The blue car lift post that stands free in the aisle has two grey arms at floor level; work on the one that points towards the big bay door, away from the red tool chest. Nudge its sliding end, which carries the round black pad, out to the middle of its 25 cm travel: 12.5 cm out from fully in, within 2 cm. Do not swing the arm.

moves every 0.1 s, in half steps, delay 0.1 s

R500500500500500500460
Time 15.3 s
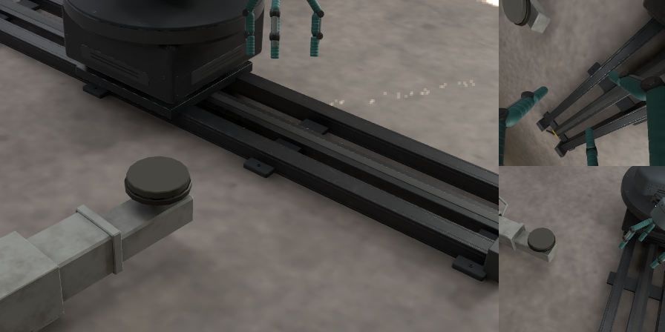C536 R526689602504591458424530558128e501568629

R493498490500502498460
R480494475500504496460
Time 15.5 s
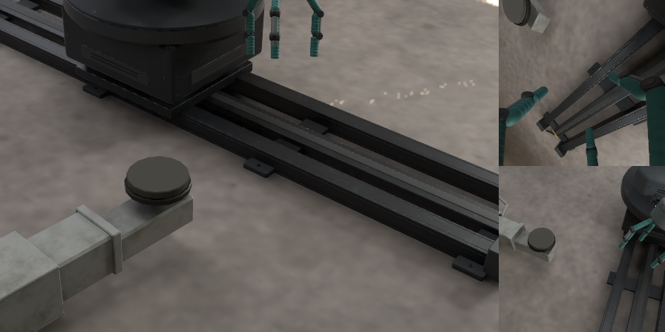C536 R526689601504591458424530558126e501568629

R462488455500506496460
R447484434500508494460
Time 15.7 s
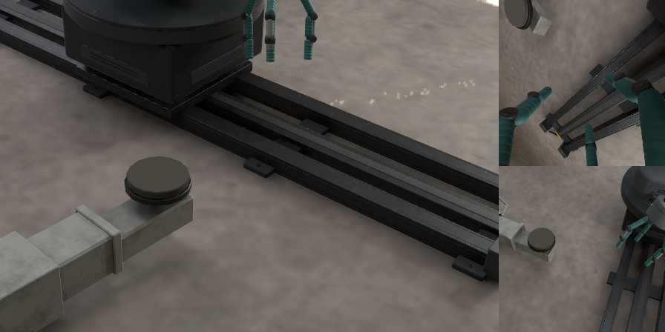C536 R523688598504591458426531559112e499567628

R438484423499510492460
R434486421497510492460
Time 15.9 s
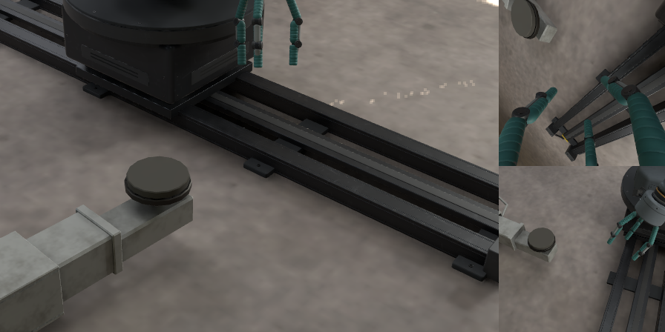C536 R519687592505590458428533561099e493565623

R434486419497510492460
R436488421497510492460
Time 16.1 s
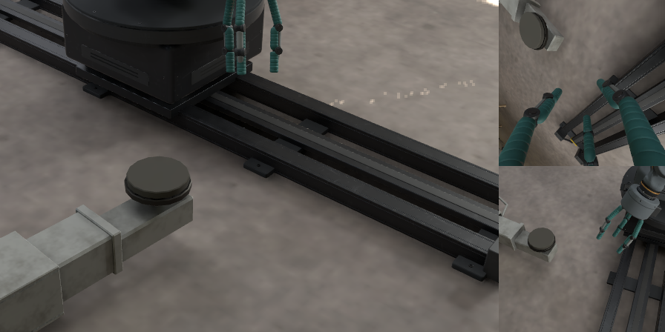C536 R510685581506590457432536564076e484564618

R435490419497512492460
R437494419497512492460
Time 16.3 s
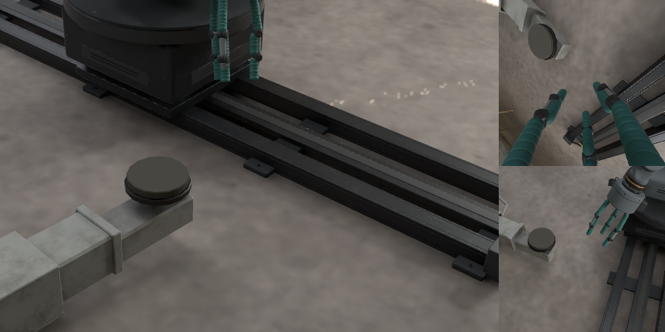C536 R502684572507589456436538567058e476564614

R437496417497510492460
R435498417497510492500
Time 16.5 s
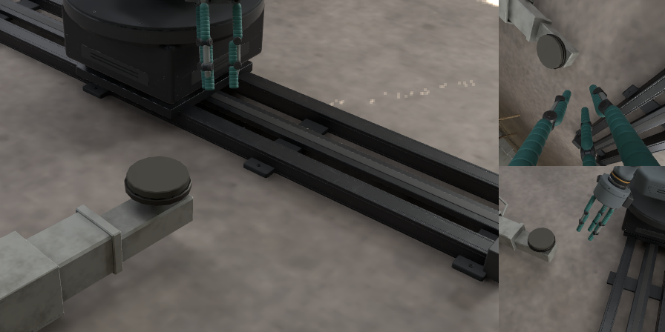C536 R495683562508589455440540569040e469564610

R435502419497510492500
R437506417497510492500
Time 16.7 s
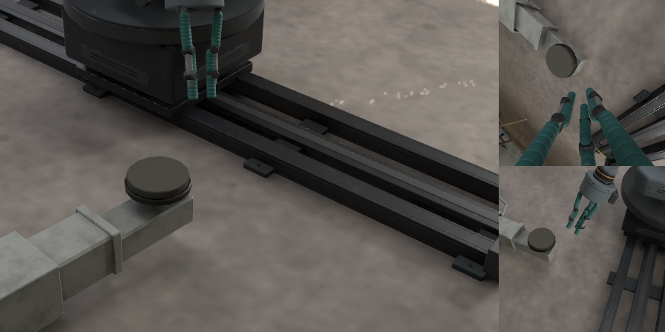C536 R490683555509589454443542571026e462565606

R439512414497510492500
R439516416497510490500
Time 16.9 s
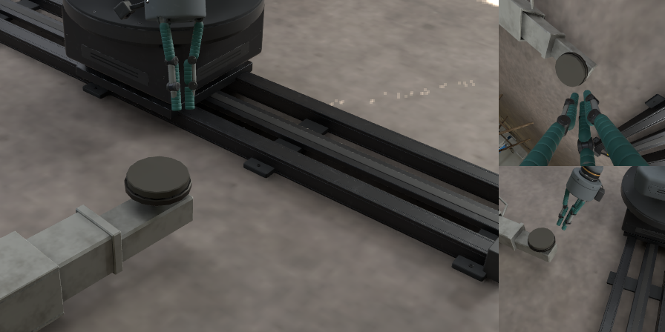C536 R481684544510588453448544573013e456567602

R441520416497512490500
R445528418497512492500
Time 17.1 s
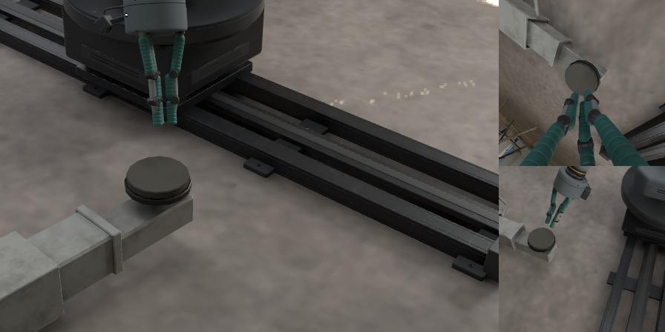C536 R474686534511587452452547575013e451571598

R452538420497510492500
R454548421497510490500
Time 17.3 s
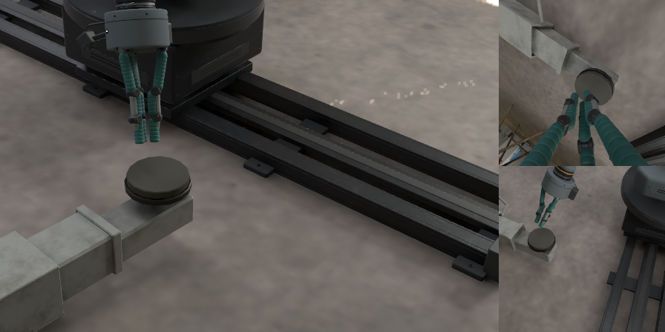C536 R468690525511587452457548576013e446576593

R465556431497510490500
R478558444495508492500
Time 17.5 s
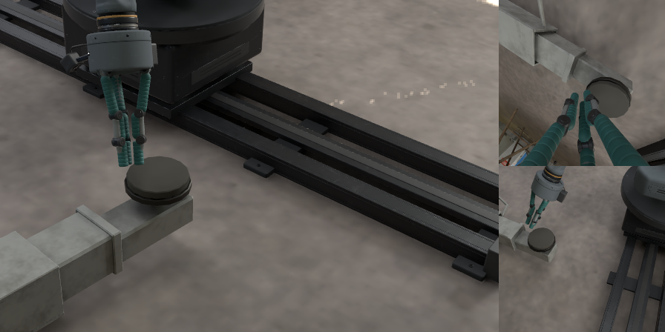C536 R463696517512586451462550578013e442583588

R489554459496506494500
R496548472498504496500
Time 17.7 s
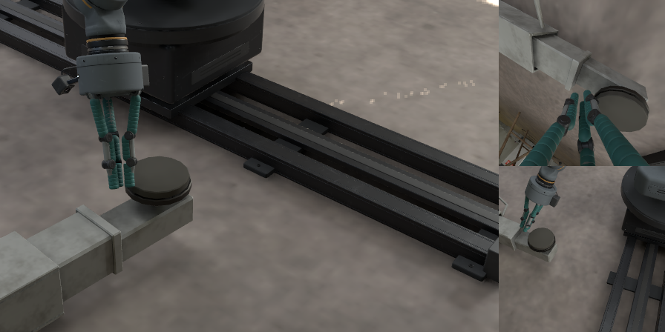C536 R460702511513586450465551578013e440591584

R501538484498504498500
R505526490
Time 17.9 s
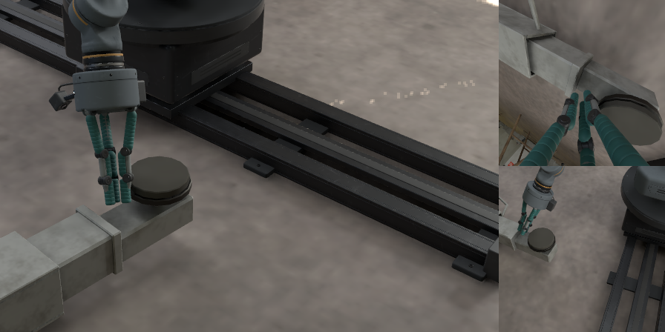C536 R459707509513585449467552579013e439597582

R506514496
hold
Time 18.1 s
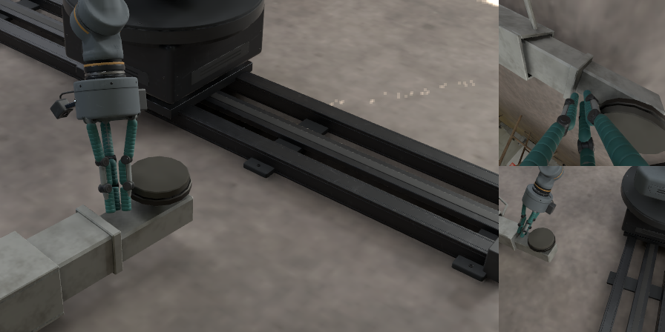C536 R460710508512585449467552579013e439601582

hold
hold
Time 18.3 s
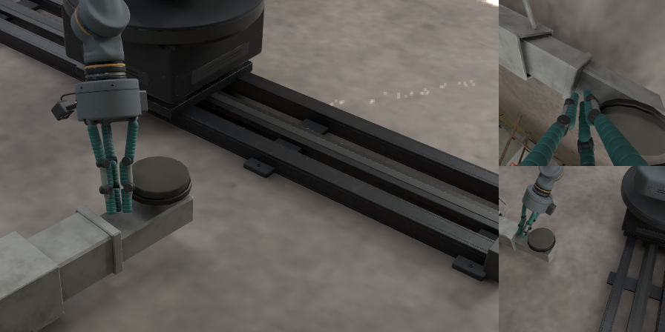C536 R460710508512585449467552579013e439601582

R502500500
R510494501
R519490507
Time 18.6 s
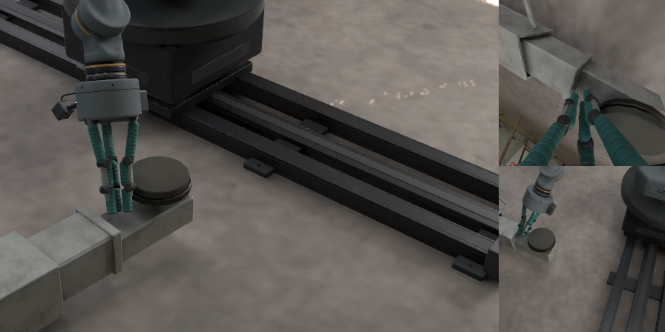C536 R460710508512585449467552579013e439601582

R525494518502500498500
R532500530
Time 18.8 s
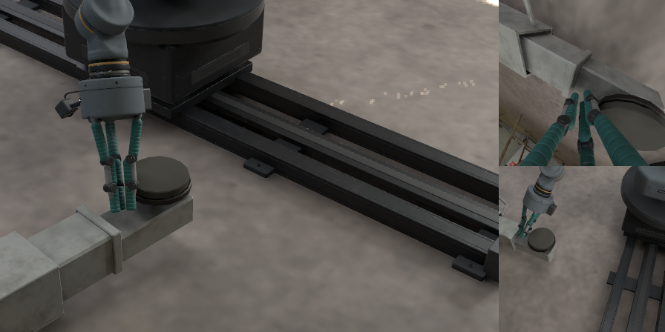C536 R462709509513585449467552579013e441600582

R539502541504500496500
R559502558507496491500
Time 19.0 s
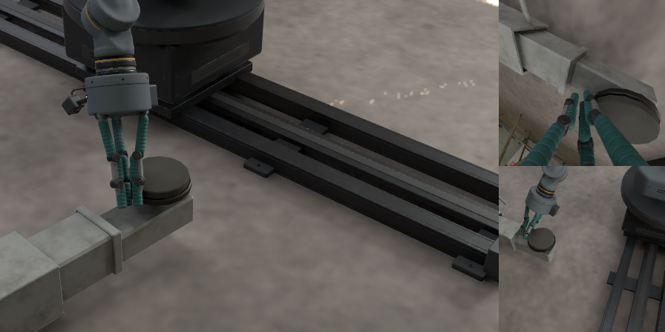C536 R464708511512585448469553579013e442600584

R572504571509494489500
R574506572509494489500
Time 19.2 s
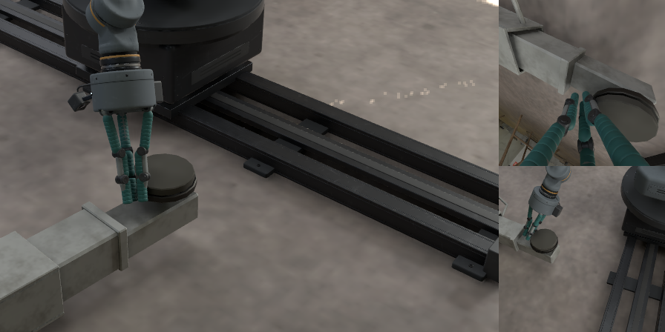C536 R467708515514585449471552580013e443599587

R572504569509494491500
R571506565511494491500
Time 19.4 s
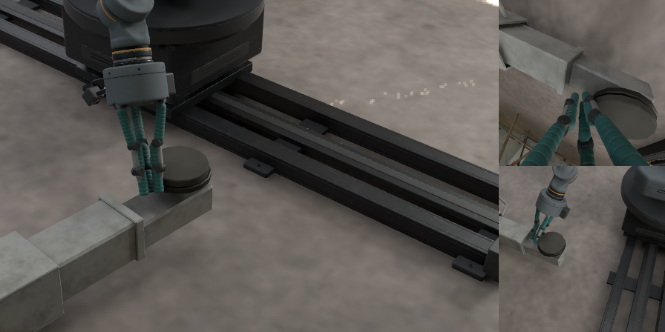C536 R473708521517586451473552581013e445599591

R567504559509494491500
R560504553509494491500
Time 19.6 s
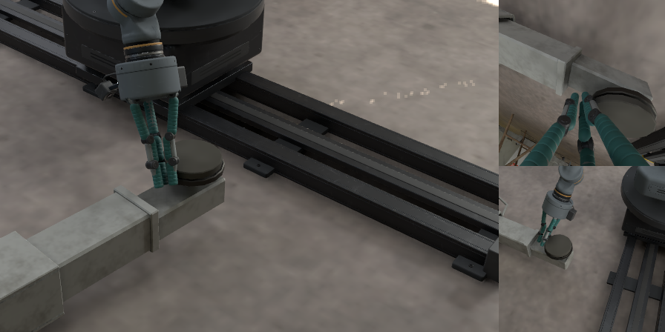C536 R478708527520587454474550583012e448598593

R547504542
R537502531506496496500
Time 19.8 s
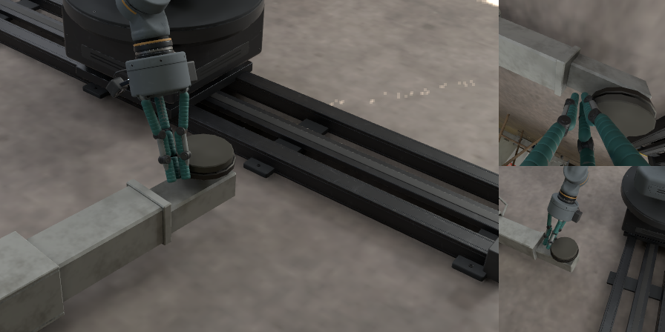C536 R483709531522587456475549583012e449598596

R526502522
hold
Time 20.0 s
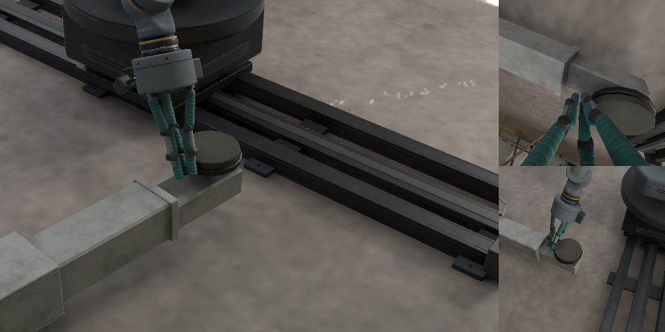C536 R485709533523587457475548584012e450598597

hold
R508496501
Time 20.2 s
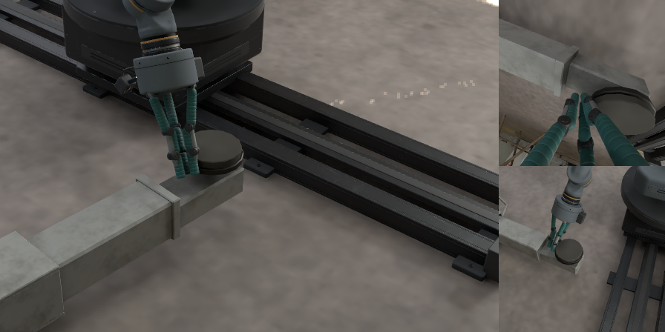C536 R486709534523587457475548584012e451598597

R497488490
R488468481
